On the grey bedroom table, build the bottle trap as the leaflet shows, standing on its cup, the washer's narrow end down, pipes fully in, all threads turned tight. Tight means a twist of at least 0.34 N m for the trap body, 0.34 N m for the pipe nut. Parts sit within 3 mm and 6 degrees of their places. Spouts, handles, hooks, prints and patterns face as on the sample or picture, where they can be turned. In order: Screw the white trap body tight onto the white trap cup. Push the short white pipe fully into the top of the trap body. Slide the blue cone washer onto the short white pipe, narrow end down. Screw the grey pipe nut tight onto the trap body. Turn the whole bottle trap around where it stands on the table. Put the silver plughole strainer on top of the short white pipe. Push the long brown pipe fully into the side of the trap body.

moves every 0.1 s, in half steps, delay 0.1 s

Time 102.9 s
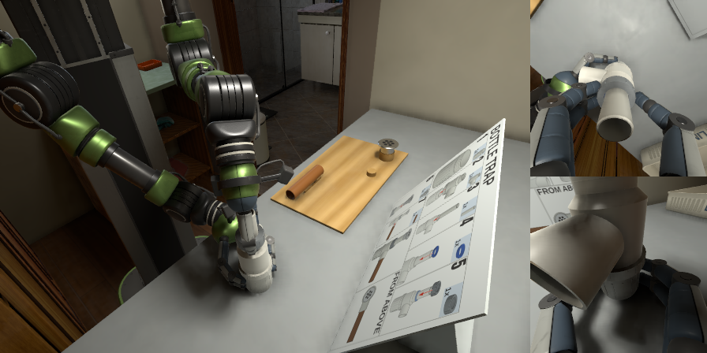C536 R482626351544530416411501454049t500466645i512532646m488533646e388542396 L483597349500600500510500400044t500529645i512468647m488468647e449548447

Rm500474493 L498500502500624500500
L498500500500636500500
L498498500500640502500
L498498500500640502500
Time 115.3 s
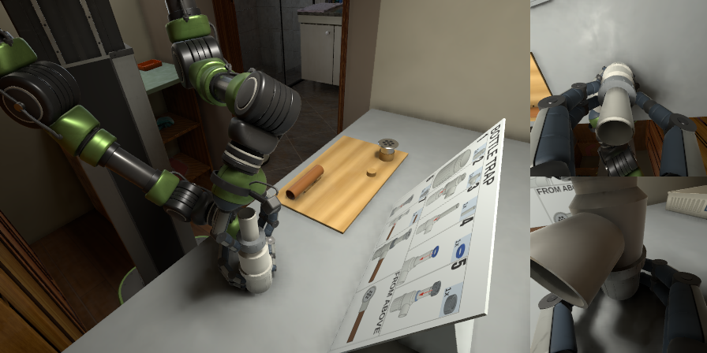C536 R482626351544530416411500454049t500467645i512533646m488533646e389542396 L483598350501600500415501447044t500530644i512468646m488469646e456545437

L496496500502548502500t500496499i500504499m500504499
L498496500502460502500t500501500i500499500m500499500
L498498502502392500500t500503500i500498500m500498500
L498498502500368500500t500503500i500497500m500498500
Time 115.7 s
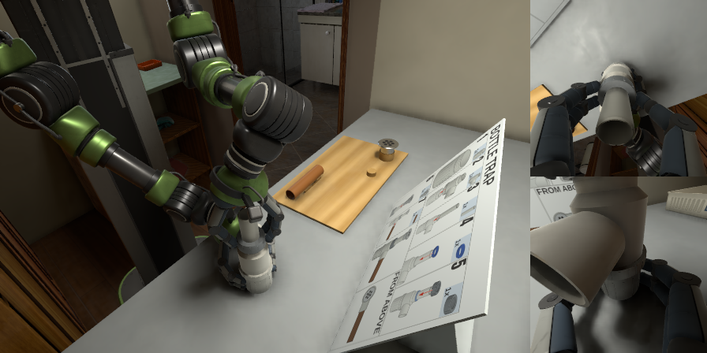C536 R482626351544530416411501454049t500467645i512533646m488533646e388542396 L483598350500600500406501465047t500531645i512467646m488468646e459543431

L498498502498362500500
L498498500498360500500i500499500m500499500
L498498500498360500500t500501500
L496498500498376500500t500497501i500504500m500504500
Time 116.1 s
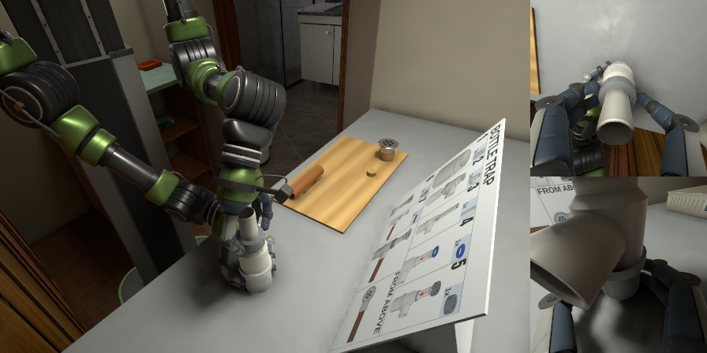C536 R482626351544530416411501454049t500467645i512533646m488533646e388542396 L483598350500600501462501407051t500533645i512465646m488466646e453547442

L496498500498454500500t500496501i500505500m500505500
L496498500498542500500
L498500500500608500500t500499500i500500501m500501500
L498500500498634500500t500493498i500505499m500504499
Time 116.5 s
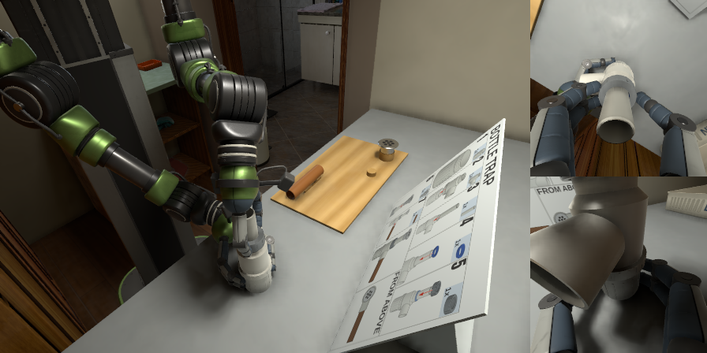C536 R482626351544530416411501454049t500467645i512533646m488533646e389542396 L482598350500600501481501402047t500532646i512468647m488469647e450548446

L498498500498640500500t500487496i500510498m500509498
L498498500498640502500t500482495i500514497m500514497
L496498500500640502500t500484495
L496498502500626502500t500488497i500511498m500511498
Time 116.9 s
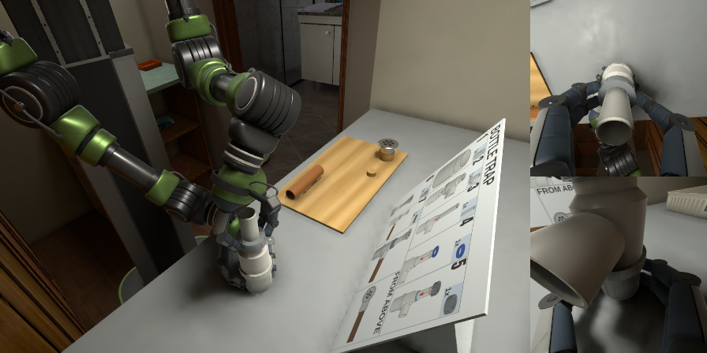C536 R482626351544530416411500454049t500467645i512533646m488533646e389542396 L483598350501600500415500447044t500530645i512468646m488469646e456545437

L496498502500550502500t500496499i500504499m500504499
L498498502502460502500t500501500i500499500m500499500
L498498502502392500500t500503500i500498500m500498500
L498498502500366500500t500503500i500497500m500497500
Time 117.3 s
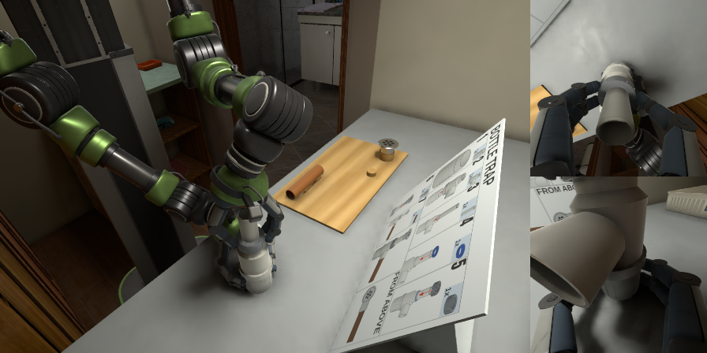C536 R482626351544530416411501454049t500467645i512533646m488533646e388542396 L482598350500600500406500465047t500531645i512467646m488468646e459543432

L498498502498362500500m500498500
L498498500498360500500
L498498500498360500500t500502500i500500501
L498498498498376500500t500497501i500504500m500504500
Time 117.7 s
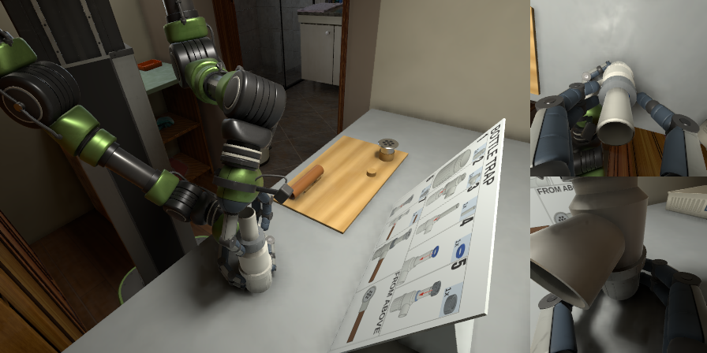C536 R482626351544530416411501454049t500467645i512533646m488533646e388542396 L483598350500600501462501407051t500533645i512465646m488466646e453547443

L496498500498454500500t500496501i500505500m500505500
L496498500498542500500i500506500
L496498502500608500500t500500501i500501500m500500501
L498500500500634500500t500494498i500505499m500504499
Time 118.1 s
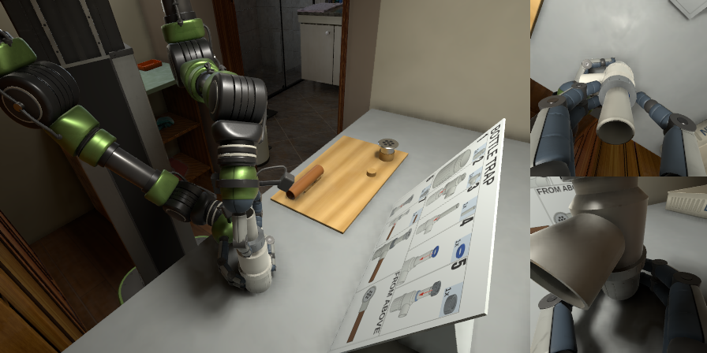C536 R482626351544530416411501454049t500467645i512533646m488533646e389542396 L482598350500600500481500402047t500532646i512468647m488468646e450548446

L498500500500640500500t500486496i500510498m500509498
L498498500498640502500t500481494i500514497m500513497
L498498500498640502500t500483495i500514497
L498498500500626502500t500487497i500511498m500511498
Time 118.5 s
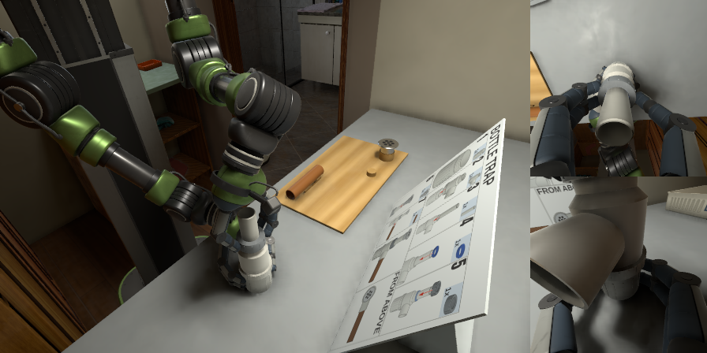C536 R482626351544530416411501454049t500467645i512533646m488533646e389542396 L482598350501600500415501447044t500530645i512468647m488469646e456545437

L498496500500548502500t500496499i500504499m500504499
L498496500500460500500t500501500i500499500m500499500
L498498500500392500500t500503500i500498500m500498500
L498498502500366500500t500503500i500497500m500497500
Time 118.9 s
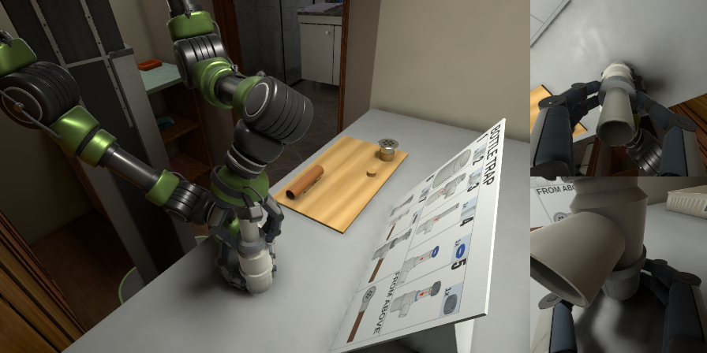C536 R482626351544530416411501454049t500467645i512533646m488533646e388542396 L483598350500600500406500465047t500531645i512467647m488468646e459543431

L498498502500360500500
L498498502500360500500t500498500i500502500m500502500
L498498500498360500500t500491499i500509499m500508499
L498498498498368500500t500484497i500514498m500513498
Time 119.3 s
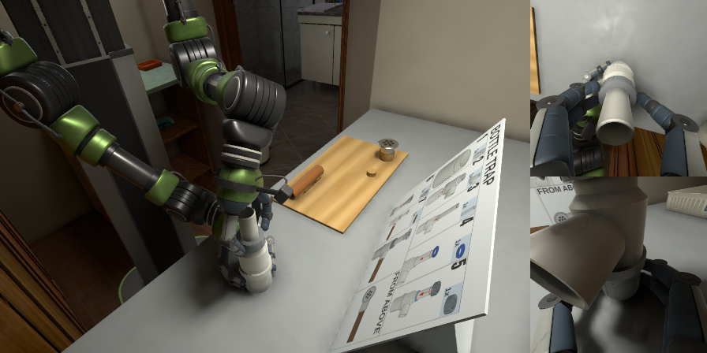C536 R482626351544530416411501454049t500467645i512533646m488533646e388542396 L483598350500600501462501407049t500532645i512466647m488466646e453547442

L496498498496408498500t500483496i500514497m500513498
L496498498496452498500t500482495i500515496m500513497
Lm500514497
hold
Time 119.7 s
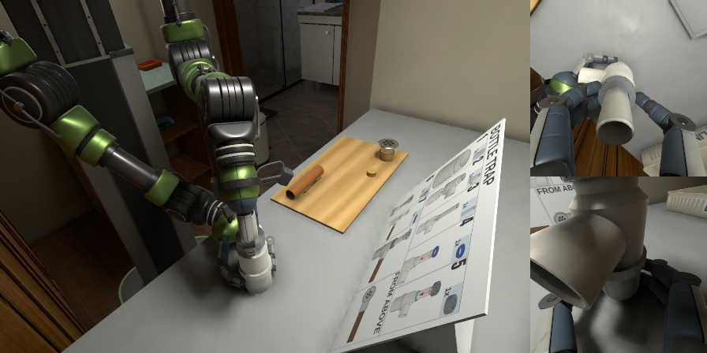C536 R482626351544530416411501454049t500467645i512533646m488533646e388542396 L483598350500600500512500401044t500530645i512469646m488469646e449548447

L498498502500500500500i500515497
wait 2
L498498502500546500500
L496500502500592500500
L496500502500628500500
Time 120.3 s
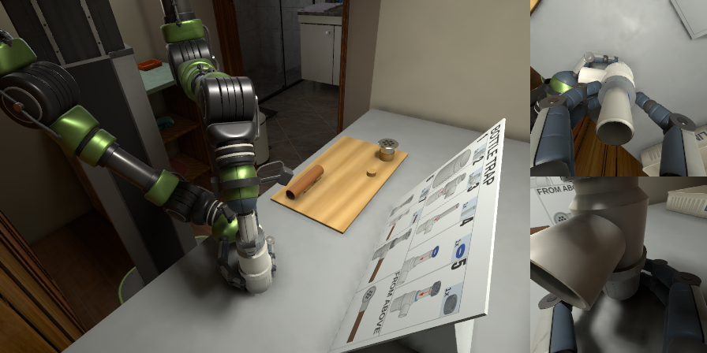C536 R482626351544530416411501454049t500467645i512533646m488533646e388542396 L482598350500600501500501400044t500530645i512469646m488469646e450548446

L498500500500638500500
L498498500500640502500
L498498500500640502500
L498498500500640502500
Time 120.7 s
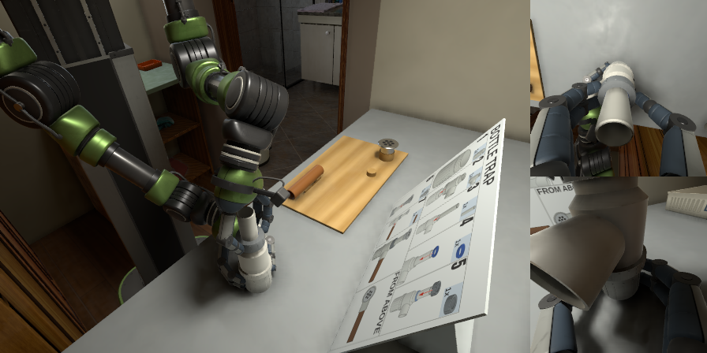C536 R482626351544530416411501454049t500467645i512533646m488533646e389542396 L482598350501600501435501424044t500529645i512469646m488469646e454546440

L498498500498624502500t500487497i500511498m500510498
L498498500500548502500t500496499i500504499m500504499
L498498500500458500500t500501500i500499500m500499500
L498498502500392500500t500502500i500498500m500498500
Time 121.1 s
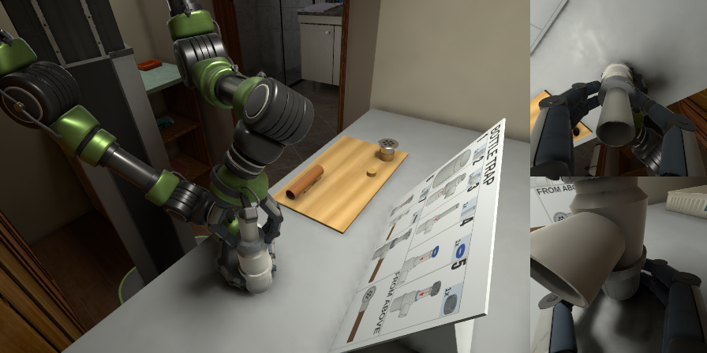C536 R482626351544530416411501454049t500467645i512533646m488533646e388542396 L482598350500600500401500483044t500530645i512468647m488469646e460543430

L498498502500366500500t500503500i500497500m500497500
L500498502498360500500t500502500m500498500
L500498500498360500500
L498498500498360498500t500502500i500499500m500501500
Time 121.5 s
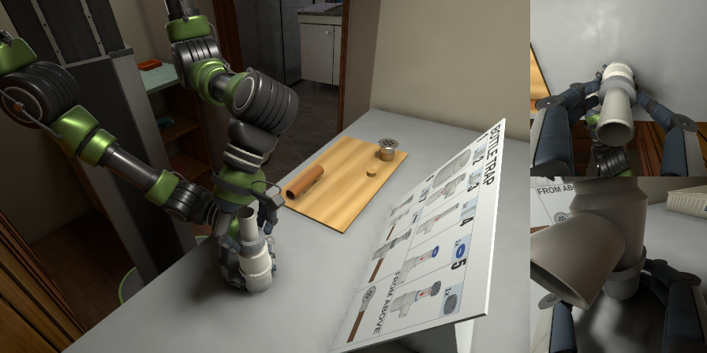C536 R482626351544530416411501454049t500467645i512533646m488533646e388542396 L482598350500600501436501424050t500533645i512466647m488466646e455546440

L498498498498376500500t500497501i500504500m500504501
L496498500498454500500t500496501i500505500
L496498500498542500500m500505500
L496498502500608500500t500499500i500501500m500501500
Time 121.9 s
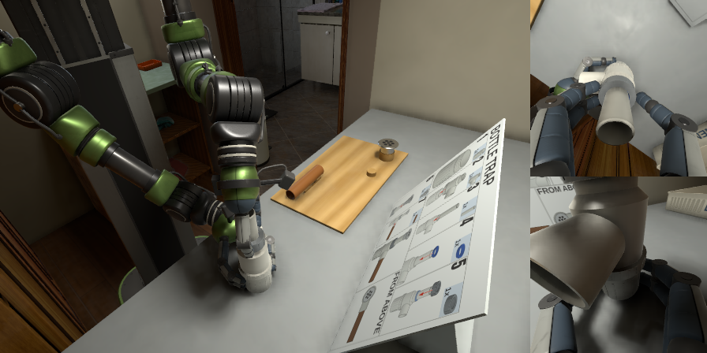C536 R482626351544530416411501454049t500467645i512533646m488533646e388542396 L483598350500600500499500400048t500532646i512467647m488467647e450548447

L498500500500634500500t500493498i500505499m500505499
L498500500498640500500t500486496i500510498m500510498
L498498500498642502500t500481495i500514497m500514497
L498498500500640502500t500483495
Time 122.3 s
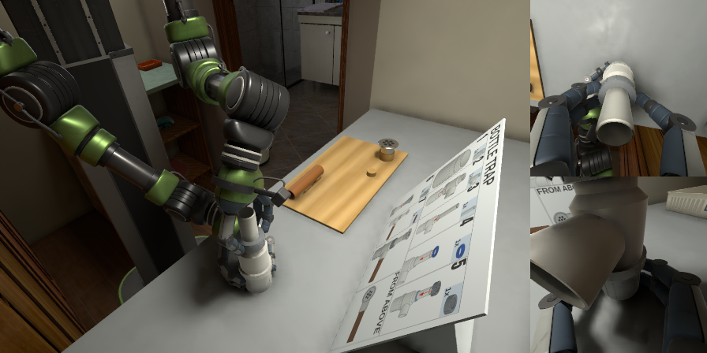C536 R482626351544530416411501454049t500467645i512533646m488533646e389542396 L482598350501600501436501424045t500531645i512468646m488469647e454546440

L498498500500624502500t500487497i500511498m500511498
L498498500500548502500t500496499i500504499m500504499
L498498500500460500500t500501500i500499500m500499500
L498498502500392500500t500503500i500498500m500498500
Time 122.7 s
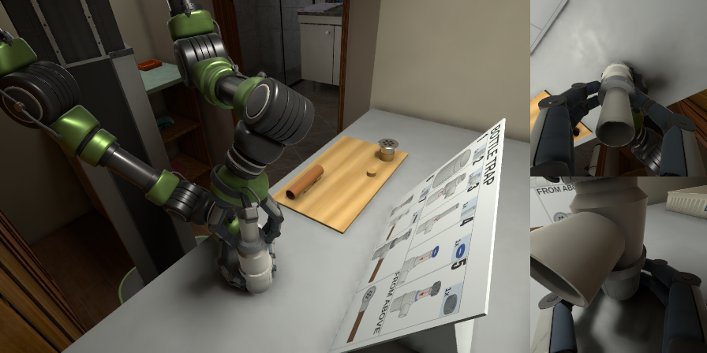C536 R482626351544530416411501454049t500467645i512533646m488533646e389542396 L482598350500600500402500483045t500530645i512468646m488468647e460543430

L498498502500366500500t500503500i500497500m500497500
L498498502500360500500
L498498500500360500500
L498498500498360500500t500502500i500500501
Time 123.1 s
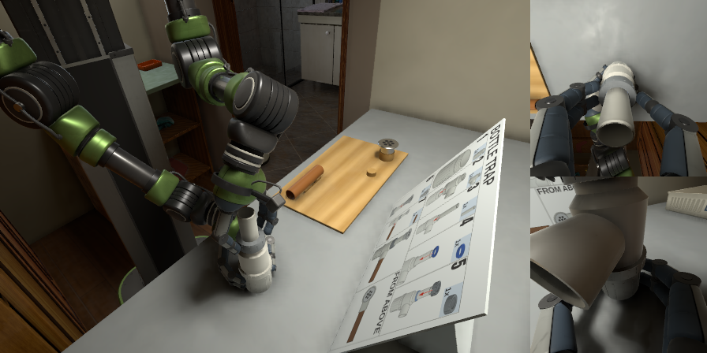C536 R482626351544530416411501454049t500467645i512533646m488533646e388542396 L483598350500600501436501424050t500533645i512466646m488466647e455546440

L498498500498376498500t500496500i500504500m500504500
L496498500498454498500i500505500m500505500
L496498500498542500500i500505500m500505500
L498500500498608500500t500501500i500501500m500505500
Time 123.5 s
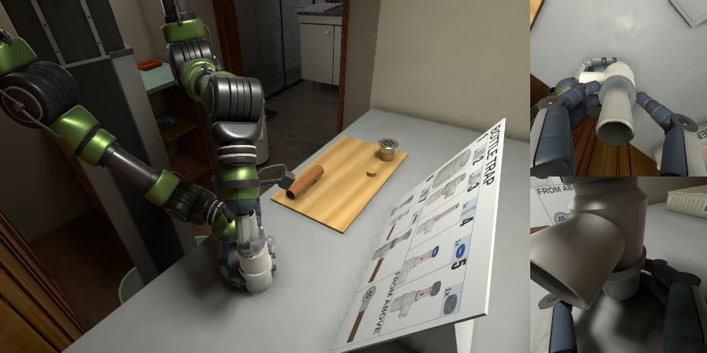C536 R482626351544530416411501454049t500467645i512533646m488533646e388542396 L483598350500600501499501400047t500532645i512467647m488467647e450548447

L498500500498634500500t500494499i500505499m500504499
L498498500498640500500t500487497i500510498m500508498
L498498500500642502500t500481495i500514497m500511497
L498498500500642502500
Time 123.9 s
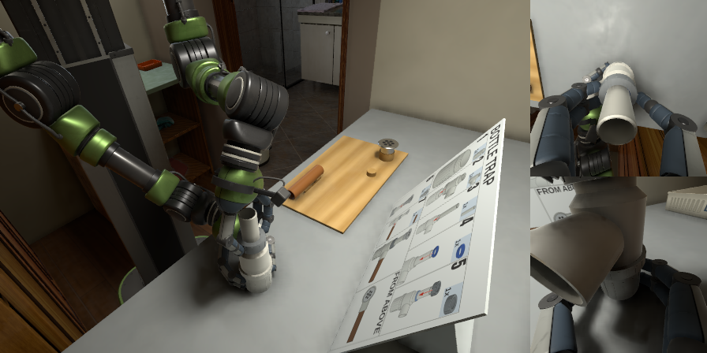C536 R482626351544530415411500454049t500467645i512533646m488533646e389541396 L482598350501600500428501430044t500531645i512468647m488471646e456545438

L496498500502634502500t500482495i500516496m500511498
R498498502500500500500 L498498500500462500500i500517496
Lt500485496i500519496m500507499
Li500520495m500505499
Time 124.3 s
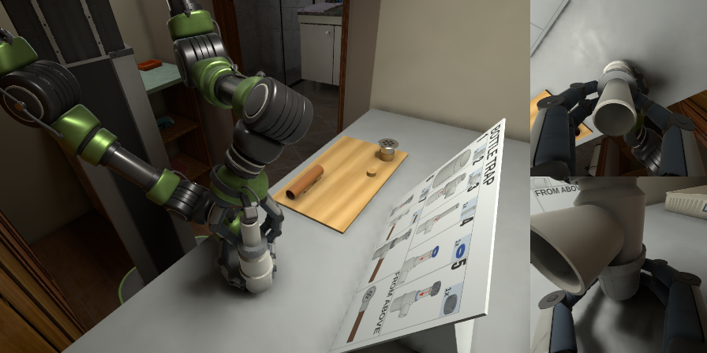C536 R483626351543530415411501455049t500467645i512533646m488533646e389541396 L483598350502600500403502478039t500527644i512466647m488475645e459543431

Rm500471492
hold
L502500500500514500500
L504500504500548500500
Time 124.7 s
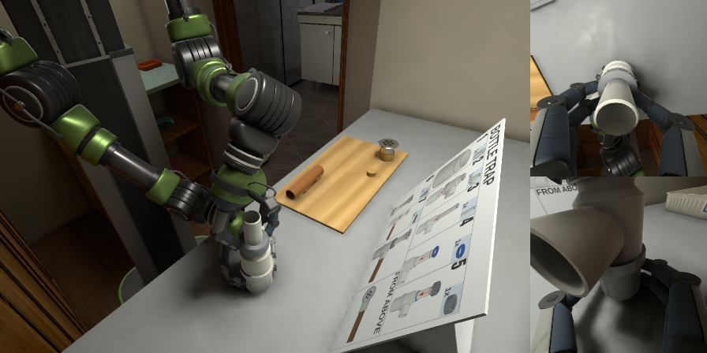C536 R483626351543531415411500455049t500467645i512533646m488534646e389541396 L482598350501600500419501442039t500527644i512467646m488476645e456545437

L506500506500580500500
L510500506500598500500
L508500502t500492498i500511498m500502500
L500498496500494500500t500499500i500501500m500499500
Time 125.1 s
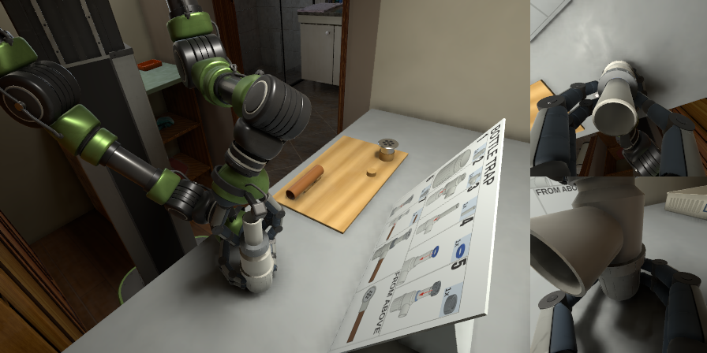C536 R483626351543531415411500455049t500467645i512533646m488533646e389541396 L483598351501600499403501475038t500527644i512467646m488477645e459543432

R498498502500500500500 L496498502500490500500t500502500i500498500m500496500
Lt500503500i500497500m500495500
Lt500504500i500496500m500494500
L500500500
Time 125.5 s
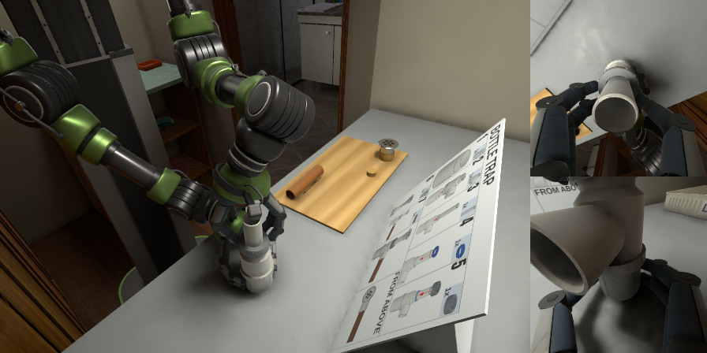C536 R483625351542531415410500455049t500467645i512533646m488534646e389541396 L483598351501600499402501480042t500529644i512465646m488475645e460543431

R498498500 Lt500502500i500499500
Lt500505500i500498500m500493501
L498498502500498500500t500507501i500500501m500493501
L498498502500496500500t500507501i500500501m500493501
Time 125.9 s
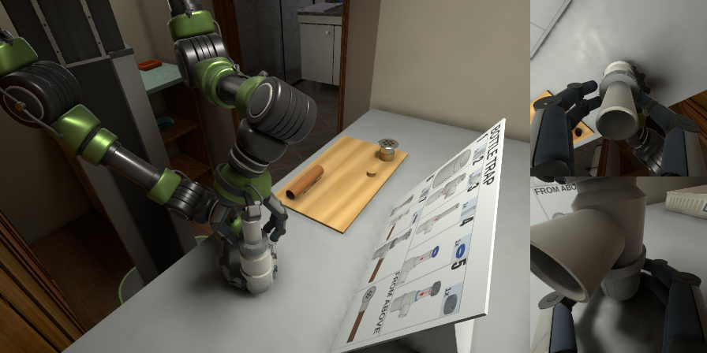C536 R483626351543531415411500455049t500467645i512533646m488534646e389541396 L484598351501600499402501482049t500533644i512463646m488470645e460543431

Lt500504501i500501500m500496501
L496500502500494500500t500501501
L496500502502486500500t500499500
L498502502502474500500m500499500
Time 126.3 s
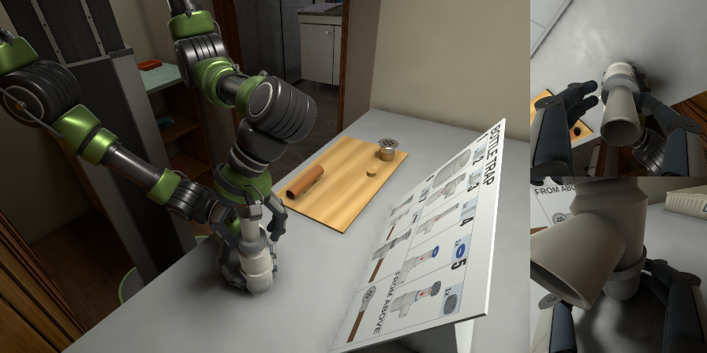C536 R483626351543531415411500455049t500467645i512533646m488534646e389541396 L484598351501600499402501479059t500539646i512463647m488464646e460543431

L498502500502452500500
L498502502500438500500
L498500500500438500500
L498500502500450500500
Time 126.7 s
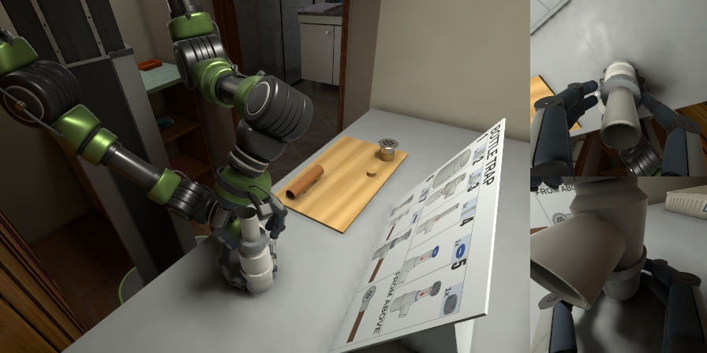C536 R483626351543531415411500455049t500467645i512533646m488534646e389541396 L484599351501600501412501452058t500538645i512463647m488463646e457545436

L498498500498470500500
hold
hold
L498498502500500500500
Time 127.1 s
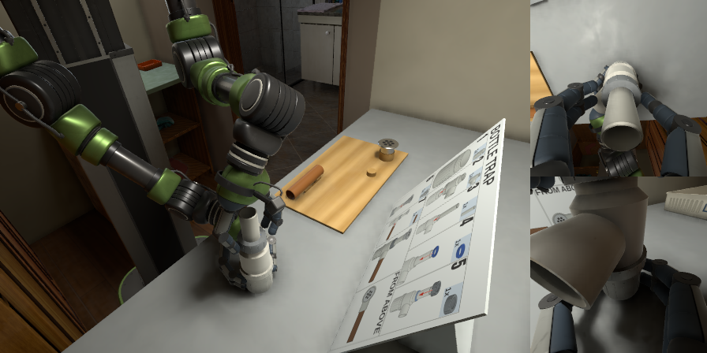C536 R483626351543531415411500455049t500467645i512533646m488534646e389541396 L484599351500600500422500438058t500538645i512463647m488463646e456545438

hold
L498498500t500495500i500505500m500505500
L496496496500504500500
L494494492500506500500t500495500i500505500
L494496494500508500500t500501500i500505500m500505500
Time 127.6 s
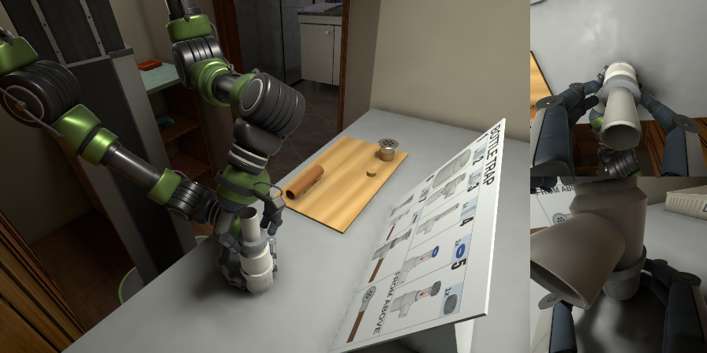C536 R483626351543531415411500455049t500467645i512533646m488534646e389541396 L484599351500600500422500438053t500536645i512466647m488466646e456545437

L496496496500510500500i500505500m500505500
L496498500500516500500i500501500
L496498502500524500500m500505500
L496498502500536500500i500499500m500505500
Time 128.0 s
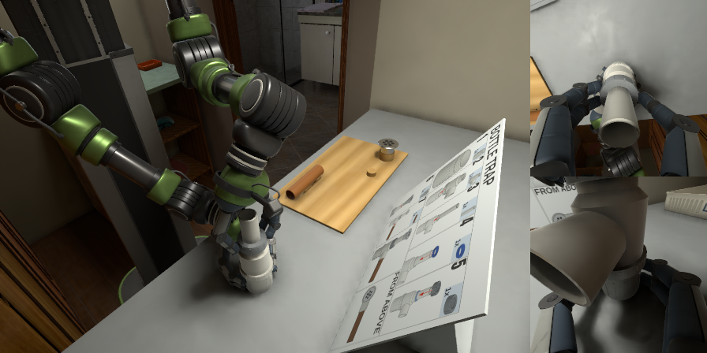C536 R483626351543531415411500455049t500467645i512534646m488534646e389541396 L483599350500600501418500443049t500536645i512469647m488470646e457545436

L498498502500546500500t500493499i500506499m500504499
L498498500500552500500t500480495i500516496m500513496
L498498500500552500500t500469490i500525493m500521493
L496498500500544500500t500470488i500528491m500523492
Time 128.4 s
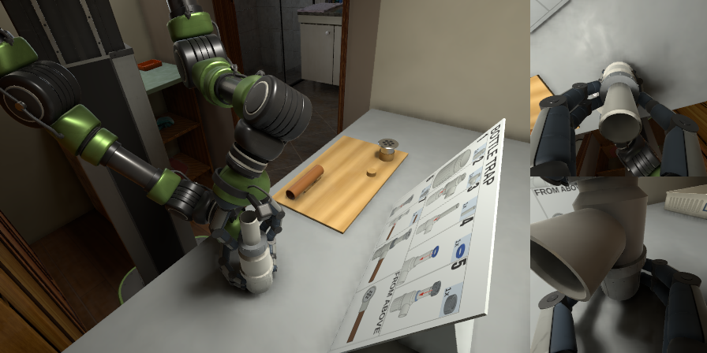C536 R483626351543531415411501455049t500467645i512534646m488534646e389541396 L483599350500600500407500464043t500532645i512469647m488474646e459544432

L496498500500534500500t500470488i500531490m500524492
Lt500471489
L498498500500512500500m500521493
hold
